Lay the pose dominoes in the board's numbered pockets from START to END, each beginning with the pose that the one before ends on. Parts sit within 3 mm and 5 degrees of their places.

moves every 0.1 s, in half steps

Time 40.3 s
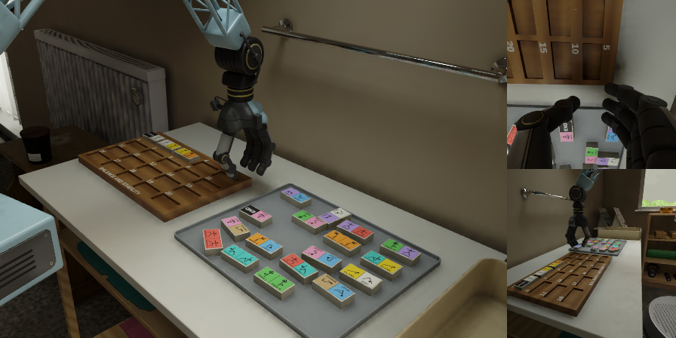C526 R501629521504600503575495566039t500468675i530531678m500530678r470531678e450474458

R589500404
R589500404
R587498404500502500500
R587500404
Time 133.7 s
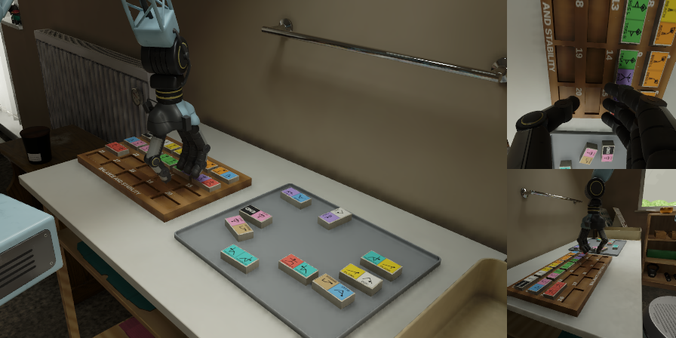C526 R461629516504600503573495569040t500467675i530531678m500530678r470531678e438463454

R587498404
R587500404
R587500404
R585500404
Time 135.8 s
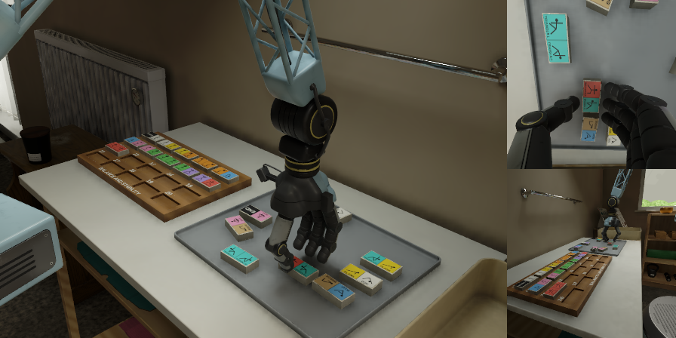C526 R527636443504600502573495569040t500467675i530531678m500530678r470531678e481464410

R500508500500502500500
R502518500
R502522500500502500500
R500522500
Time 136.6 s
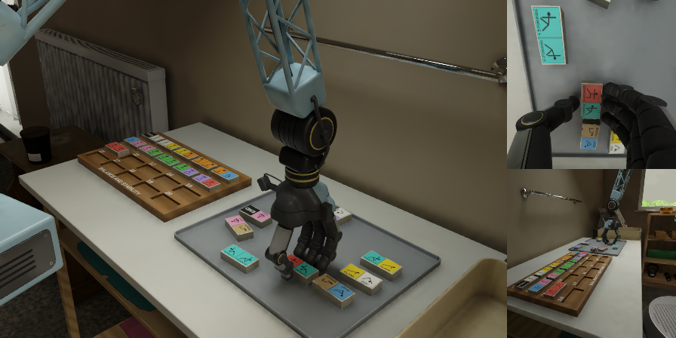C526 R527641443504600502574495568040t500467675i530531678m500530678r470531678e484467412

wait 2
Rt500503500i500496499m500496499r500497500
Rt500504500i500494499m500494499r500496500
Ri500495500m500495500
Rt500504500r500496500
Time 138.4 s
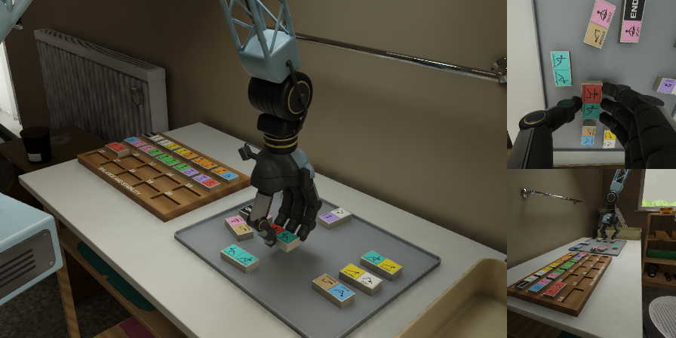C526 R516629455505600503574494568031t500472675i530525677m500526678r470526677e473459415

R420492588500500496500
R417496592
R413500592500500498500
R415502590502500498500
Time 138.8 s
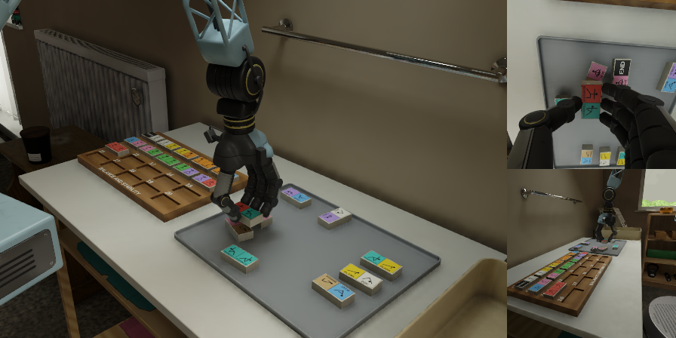C526 R498628475507600503574492567031t500472675i530525677m500526678r470526677e459457430

R417500590502498496500
R417500592
R415500592502500496500
R417500592502500496500
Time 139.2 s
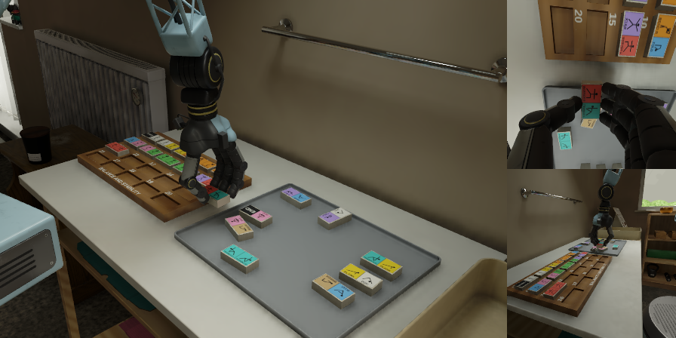C526 R483628492510599504573490568031t500472675i530525677m500526678r470526677e445458443

R417498592502500496500
R417500592
R417500592502500496500e436518547
R417500590
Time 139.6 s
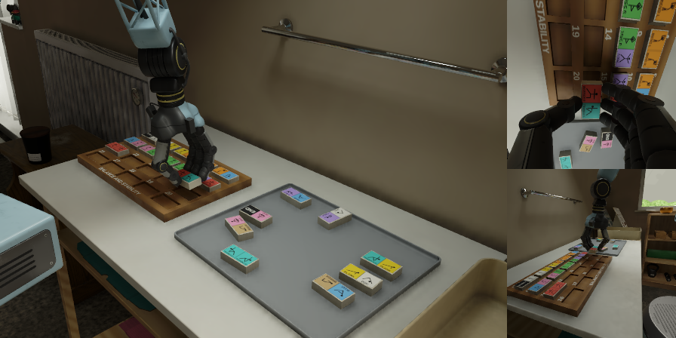C526 R462628515513599505573487567031t500472675i530525677m500526678r470526677e430461454

R415500590502498496500
R417500592
R415502592502500496500
R417502592502500496500
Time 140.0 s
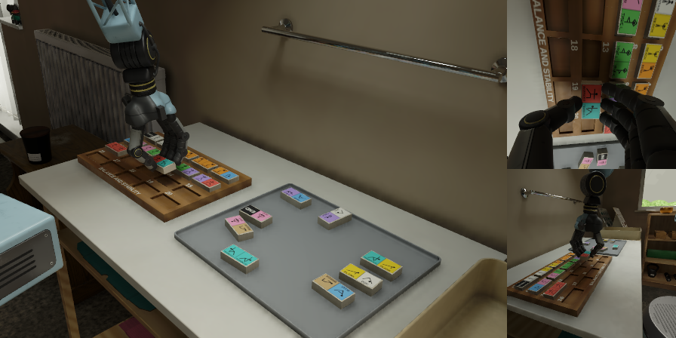C526 R444629535515599506572485567031t500472675i530525677m500526678r470526677e416466464

R415506590
R417508592502500496500
R426510584
R434508573502498496500
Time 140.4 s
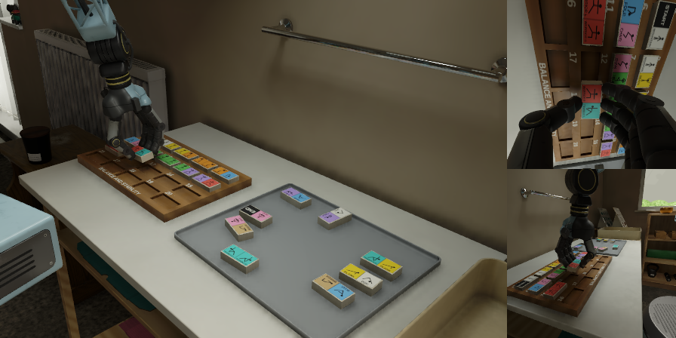C526 R427630554517598507572483567031t500472675i530525677m500526678r470526677e403475472

R453508554
R468506532
R485504515502500500500
R496502506
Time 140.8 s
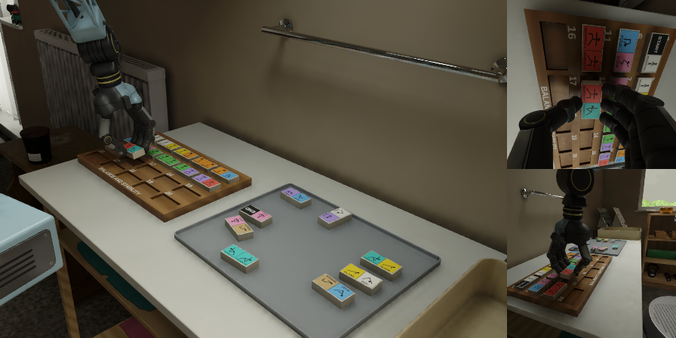C526 R421631560518598507571482568031t500472675i530525677m500526678r470526677e397480476

R500500502
hold
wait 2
R500500500
R500502500
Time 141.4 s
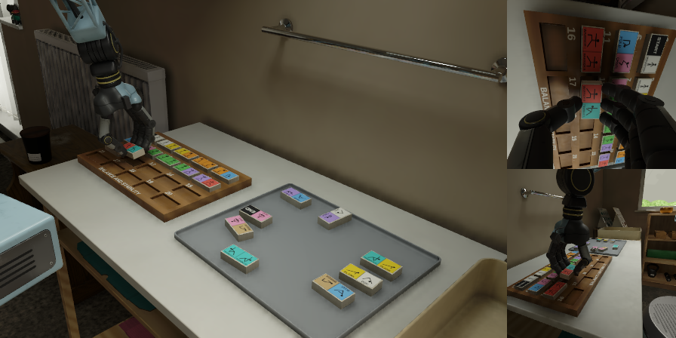C526 R421632561518598508571482568031t500472675i530525677m500526678r470526677e397480476

R500506500500502500500
R500510498
R500512498500502500500
R500512500
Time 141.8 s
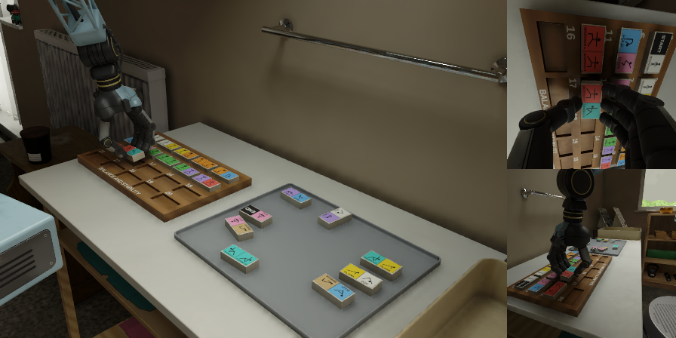C526 R421634560518598507572482567031t500472675i530525677m500526678r470526677e397481477

R500512500
R500510500
R498506500
R494502502
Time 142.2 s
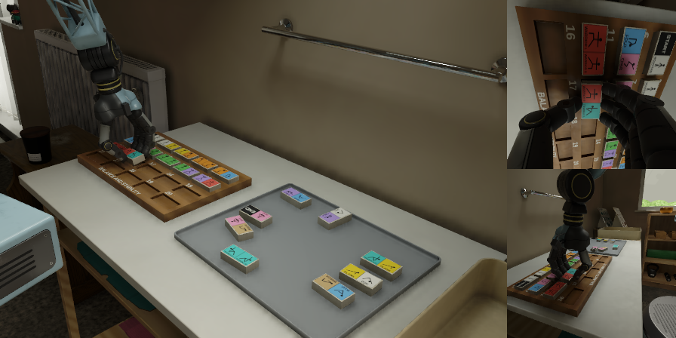C526 R421636560518598507572482567031t500472675i530525677m500526678r470526677e397482478

R496502502498500508500
R502504502495500516500
R506506502495500520500
R506506500497500520500
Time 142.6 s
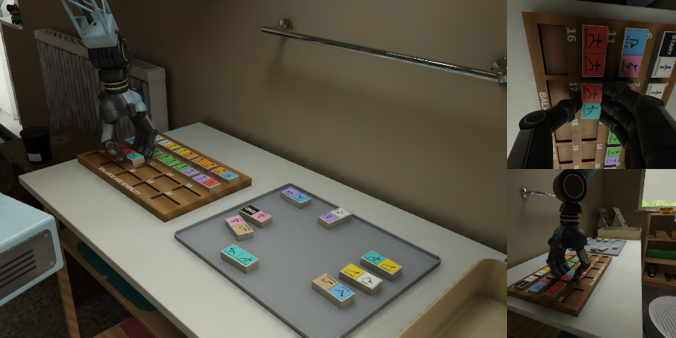C526 R421637561508600504574491567030t500472675i530526677m500526678r470526677e405483479

R504504500497500514500
hold
hold
hold
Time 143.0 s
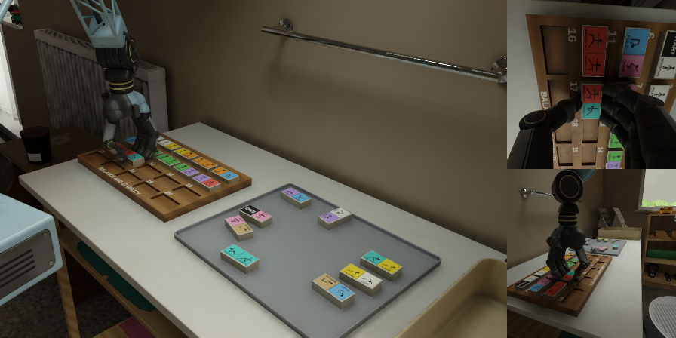C526 R422637561504600503574495567030t500472675i530526677m500526678r470526677e411484479

Rt500513496i500492498m500491497r500493498
R500498500t500505498i500497499m500497499r500497499
Rt500499500i500501500m500501500r500501500
R500498500
Ri500501500m500501500r500501500
Rt500499500i500501500m500501500r500501500
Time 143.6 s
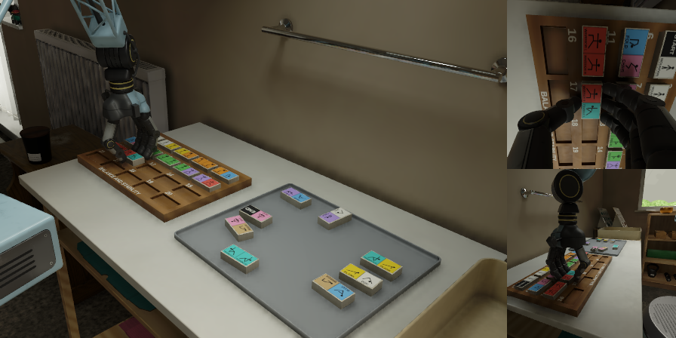C526 R421637561504600504574495567034t500470675i530527678m500527678r470528678e411484479

R500498500i500502500m500502500r500502500
R500490500t500499500
R500480498m500502500r500501500
R504476492t500499500i500502500r500501500
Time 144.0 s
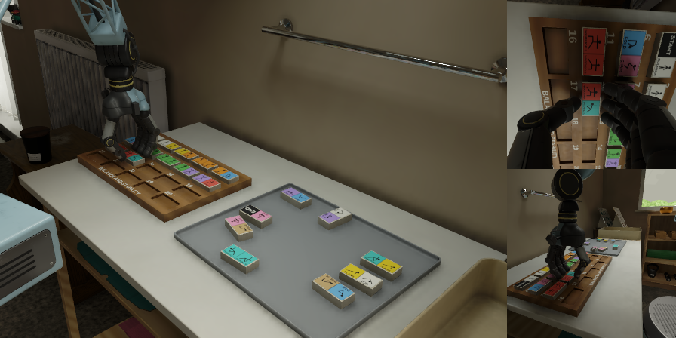C526 R421635561504600504574495567037t500469675i530529678m500529678r470530678e411483478

R511476485t500498500
R528478463
R545480438
R562486415498498500500
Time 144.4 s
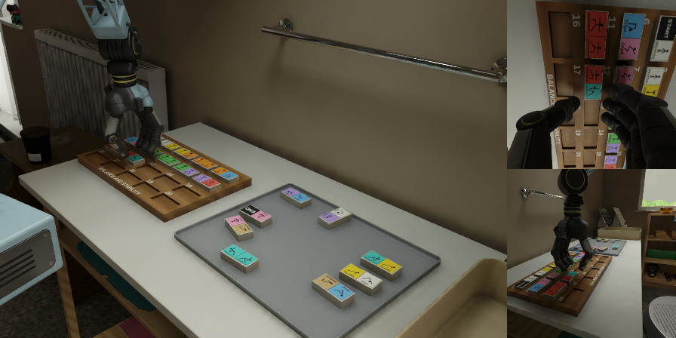C526 R425631555504600504574495567039t500468675i530530678m500530678r470530678e414476473

R569492401
R573496395
R573496395500498500500e554462451
R573498397
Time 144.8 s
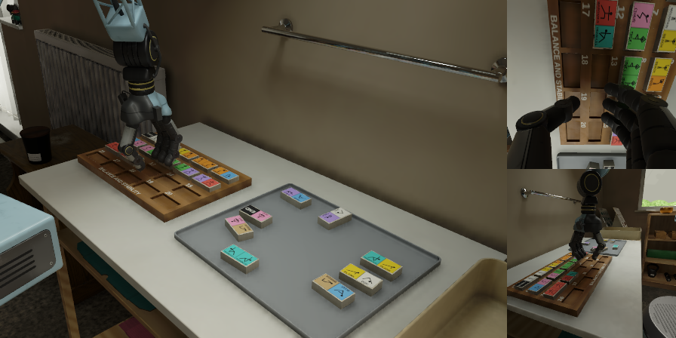C526 R440629534504600503573495568039t500467675i530530678m500530678r470530678e424467462

R573500397
R573500395498498500500
R573500395
R573500395
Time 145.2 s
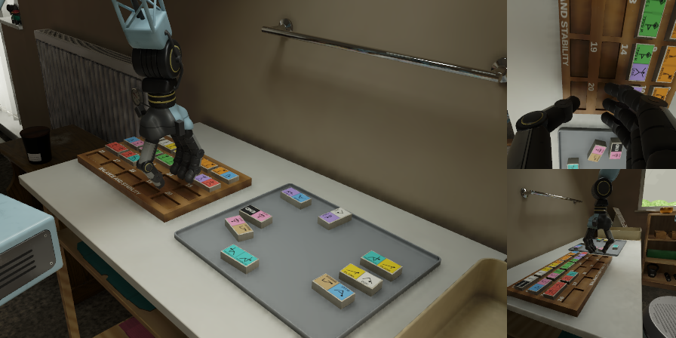C526 R458629509504600504572495569039t500467675i530530678m500530678r470530678e435460452

R573498397
R573498397498498502500
R573500397
R573504395
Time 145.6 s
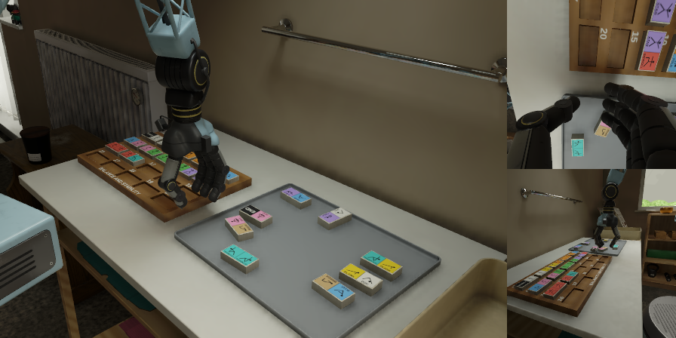C526 R474629486503600503571495570039t500467675i530530678m500530678r470530678e447456440

R573508397498498500500
R573512397
R571518399
R563518409
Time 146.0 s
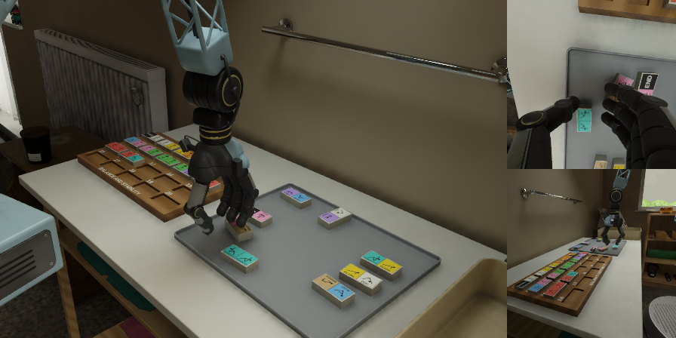C526 R489632464503600503571496571039t500467675i530530678m500530678r470530678e459456428

R552516426500498498500
R537514450
R522514469
R511508487
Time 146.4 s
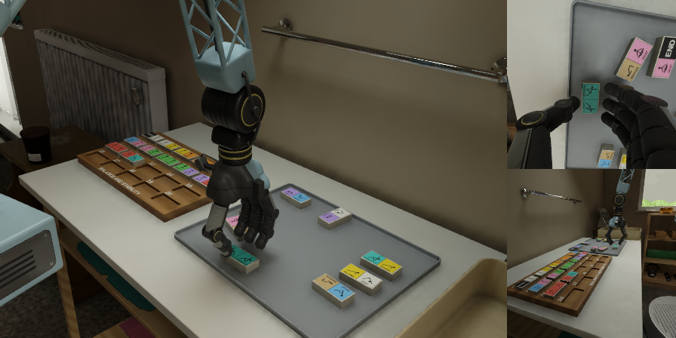C526 R498635452504600503570495571039t500467675i530530678m500530678r470530678e467458422

R502504494
R500500498
hold
hold
hold
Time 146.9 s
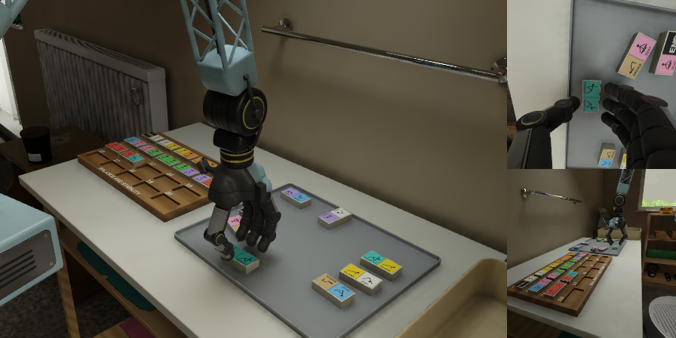C526 R498636451504600503570495571039t500467675i530530678m500530678r470530678e467458422

R500508502
R500518502
R500524502
R500522500
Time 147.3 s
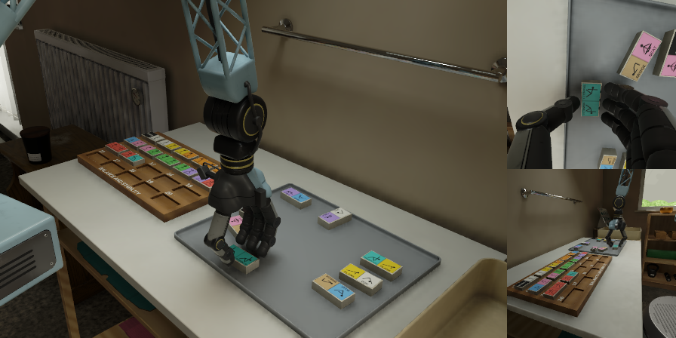C526 R498640452504600503570496571039t500467675i530530678m500530678r470530678e469460424

R500514500
R500506500
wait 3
Rt500502500i500497500m500497500r500497500
R500502500t500504500i500496500m500495500r500496500
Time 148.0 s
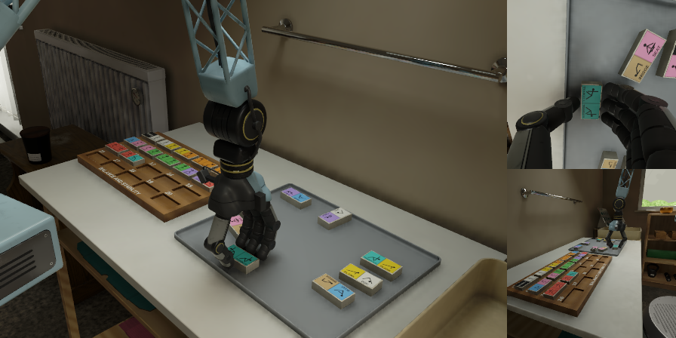C526 R498641452504600503570495571039t500468675i530530678m500530678r470530678e470462425

hold
Rt500504500i500496500m500497500r500496500
Rt500502500i500499500r500499500
Rt500509497i500496499m500495498r500496499
Rt500516495i500493498m500491498r500493498
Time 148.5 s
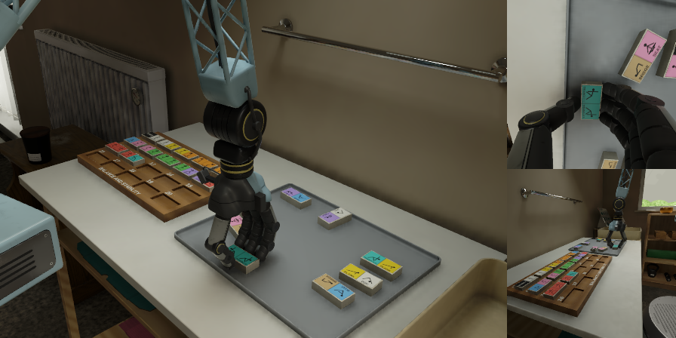C526 R498641452504600503570495571033t500470676i530527678m500526678r470527678e470462425

Rt500518494i500492497m500491497r500492497
R500490500t500518494i500490497m500489497r500490497
R500470500
R498458502
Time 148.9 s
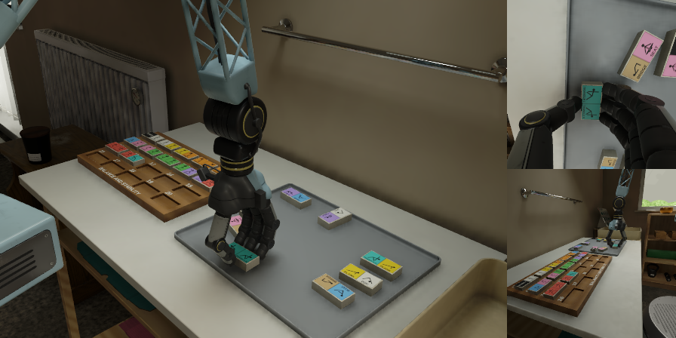C526 R498639452504600503570495571031t500472675i530526677m500526678r470526677e468460424

R494456508
R481464527
R465470552500500498500
R450478574500502496500e452488536
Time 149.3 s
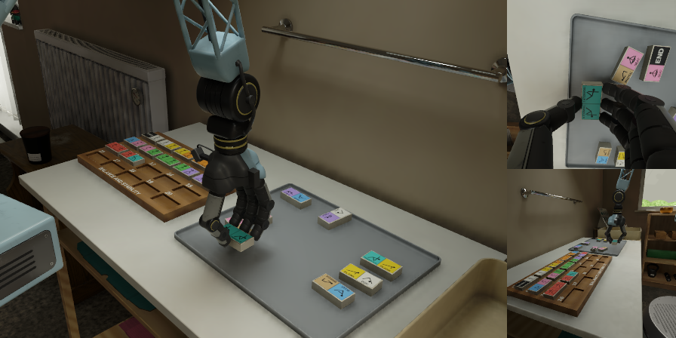C526 R496631456504600503570495571030t500472675i530526677m500526678r470526677e461454423

R442486585500502496500e450494548
R439492591502502496500
R437496593502500496500
R437500591502500496500
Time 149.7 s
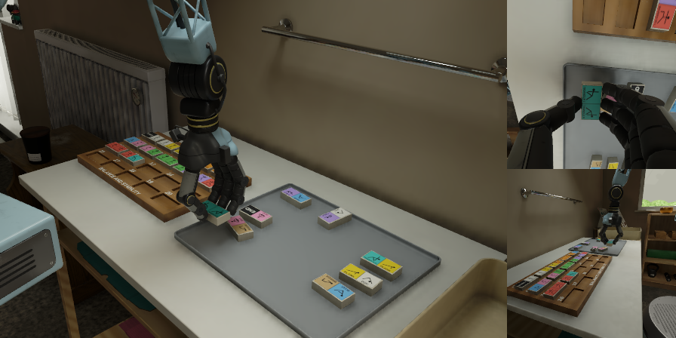C526 R482628477508600504571492570030t500472675i530526677m500526678r470526677e449454435

R435500593502502496500
R435500597502502496500
R433500599502500494500
R435500599502500494500
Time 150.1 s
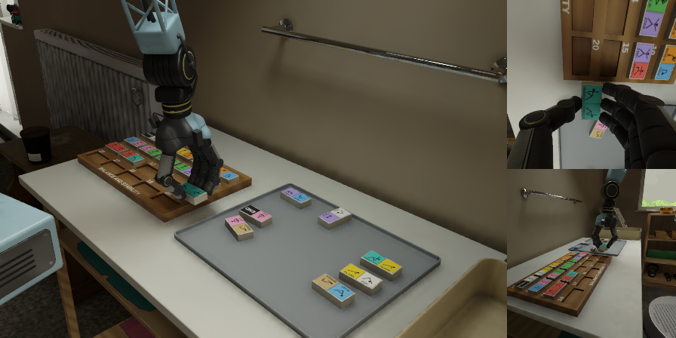C526 R468628498511599505571489570030t500472675i530526677m500526678r470526677e435457448

R431500599502502496500
R433502597502502496500
R433502597502500494500
R433504599502500494500
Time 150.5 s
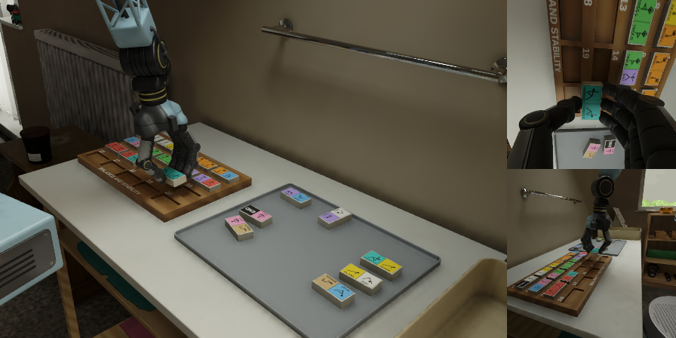C526 R453629519514599506571486569030t500472675i530526677m500526678r470526677e420462459

R433506599502502496500
R437510593502502496500
R446510581504500496500
R455508566504500496500
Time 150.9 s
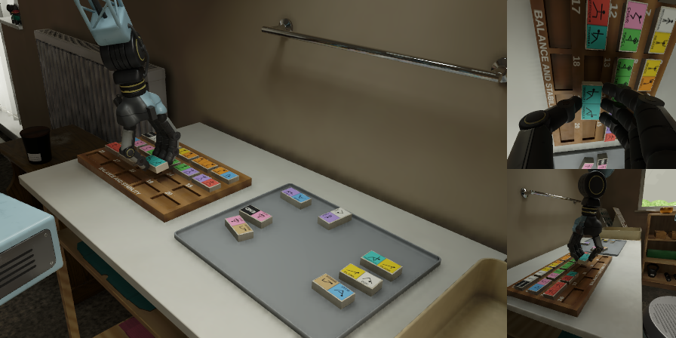C526 R440631539517598507572483568030t500472675i530526677m500526678r470526677e408470468

R474506541
R485506521
R494502510
R498500504
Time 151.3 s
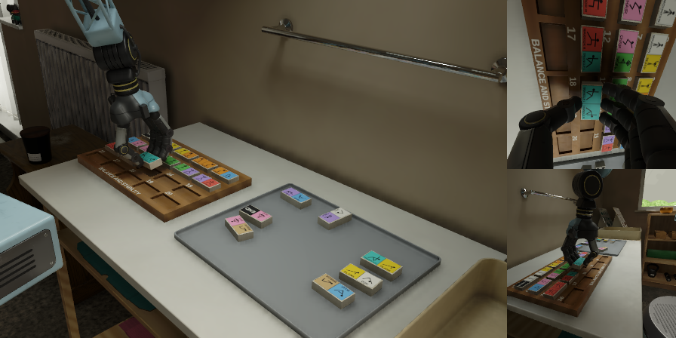C526 R435632545518598507572482567030t500472675i530526677m500526678r470526677e404473471

hold
hold
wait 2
R500502500
R500508500
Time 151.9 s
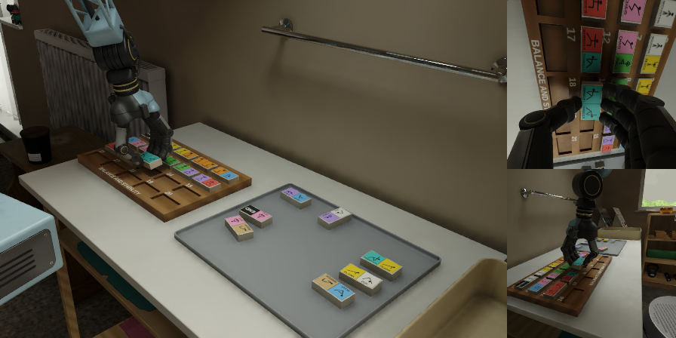C526 R435632546518598508572482567030t500472675i530526677m500526678r470526677e405473471

R500512500
R500512500
R500510500
R500510500
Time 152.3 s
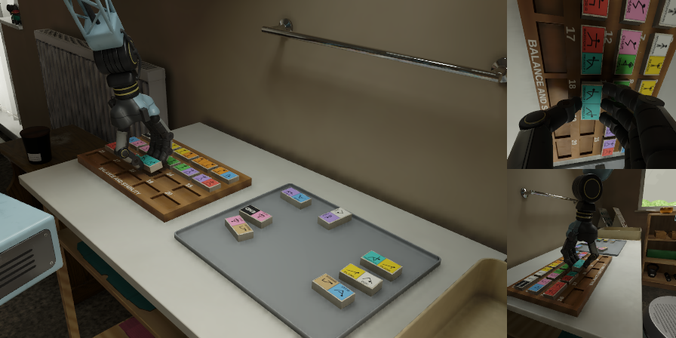C526 R435634546518598508572482567030t500472675i530526677m500526678r470526677e405475472

R500510500
R496508500500500498500
R492504502500500500500
R494502502498500508500
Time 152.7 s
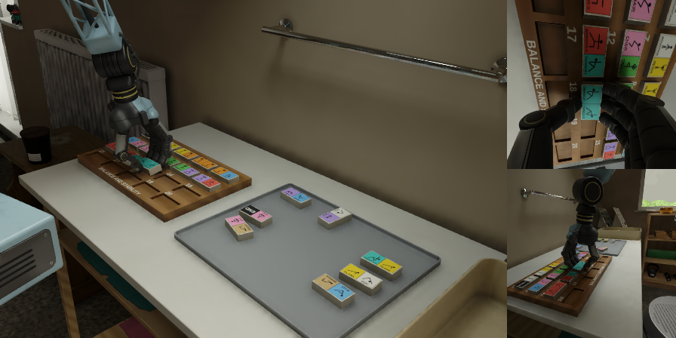C526 R434636546518598508571482568030t500472675i530526677m500526678r470526677e404476473

R504504502495500516500
R508506502495500520500
R508504502495500518500e580510496
R504502500497500512500e554506495
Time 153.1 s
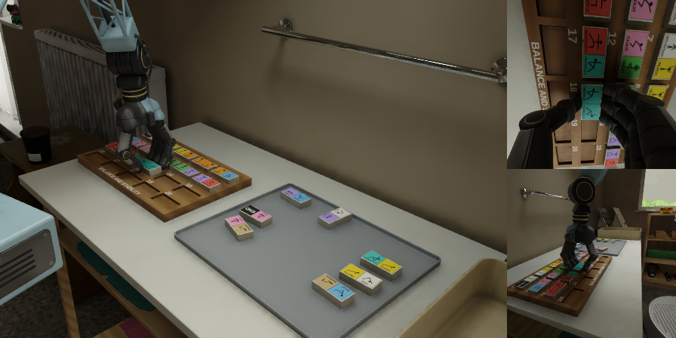C526 R435637546507600504573492568030t500472675i530526677m500526678r470526677e417477473

R502500500500500506500
R498500500
hold
Rt500514495i500493498m500491497r500492498
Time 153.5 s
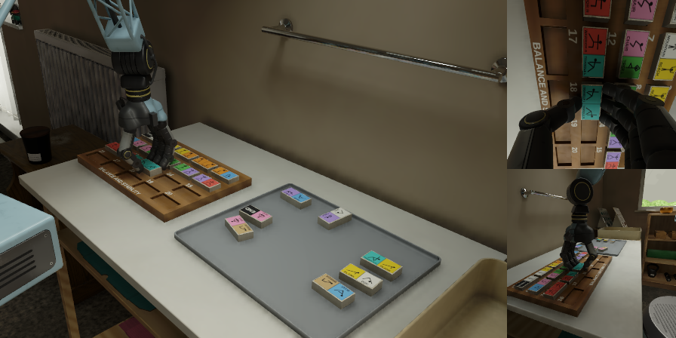C526 R436637546504600504573494568030t500472675i530526677m500526678r470526677e420477473

Rt500505498i500497499m500497499r500497499
R500498500t500499500i500501500m500501500r500501500
hold
Ri500501500m500501500r500501500
Rt500499500i500501500m500501500r500501500
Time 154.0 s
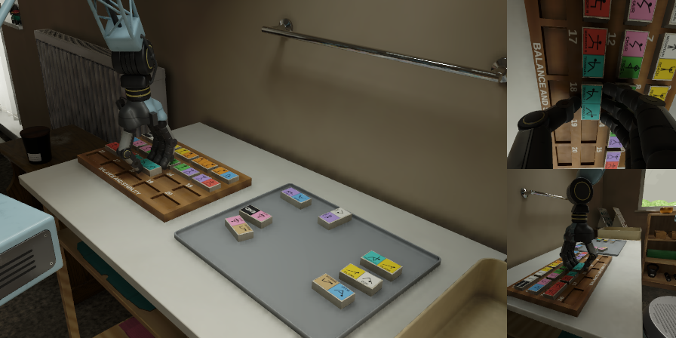C526 R435637546504600504573494568034t500470675i530527678m500527678r470527678e420477473

Ri500502500m500502500r500502500
R500490500t500499500
R500478498t500499500m500502500
R506474494i500501500r500501500
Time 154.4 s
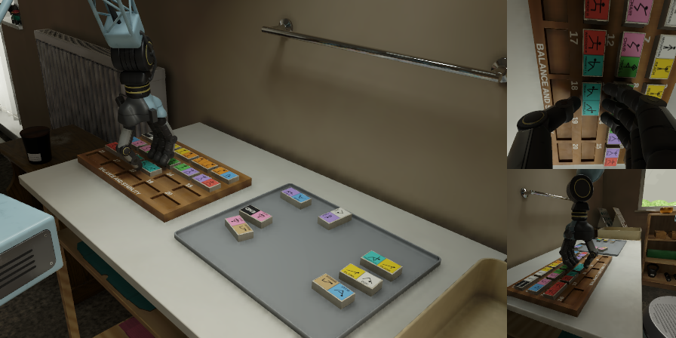C526 R435634546504600504573494568037t500469675i530529678m500529678r470529678e420476472

R517474489t500499500i500501500r500501500
R539478472m500501500
R562482451t500499500i500501500r500501500
R585488436
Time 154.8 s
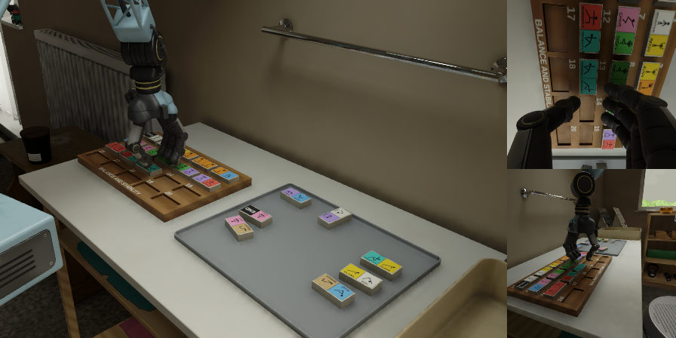C526 R443630540504600504573494568039t500468675i530530678m500530678r470530678e424471466

R598492427
R604496423498500500500
R604498421
R604500421
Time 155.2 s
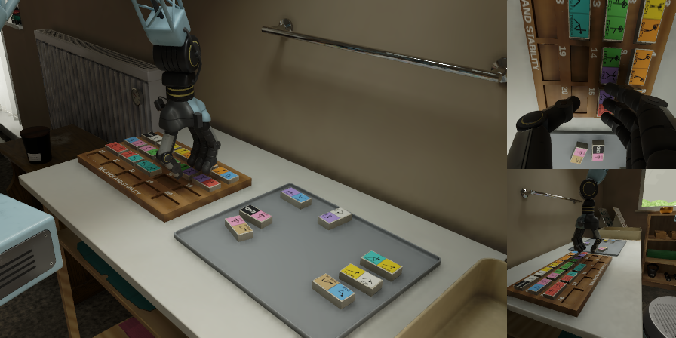C526 R468629521504600503573494568039t500468675i530530678m500530678r470530678e437467458

R604498423
R604498423
R604500423
R604500421
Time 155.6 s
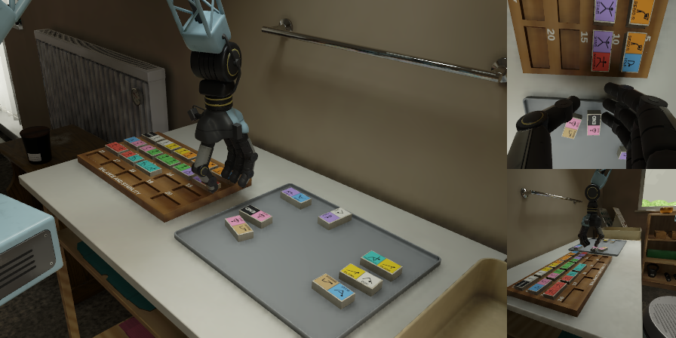C526 R490629505504600503573495568039t500468675i530530678m500530678r470530678e451465448

R604500421500502502500
R604500423
R604500423
R602500423
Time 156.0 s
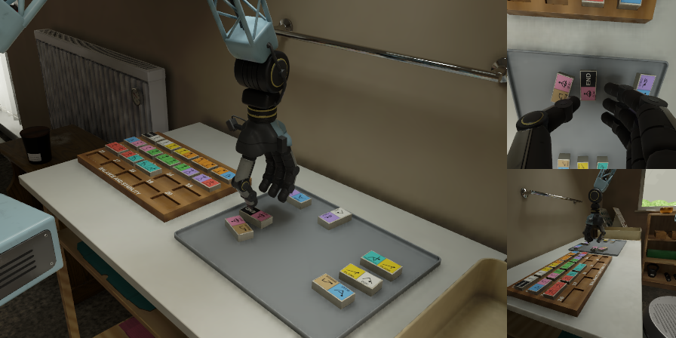C526 R513629488503600503574495568039t500468675i530530678m500530678r470530678e465465436

R604500423
R606500423
R604500423e557514445
R602502421e557518445
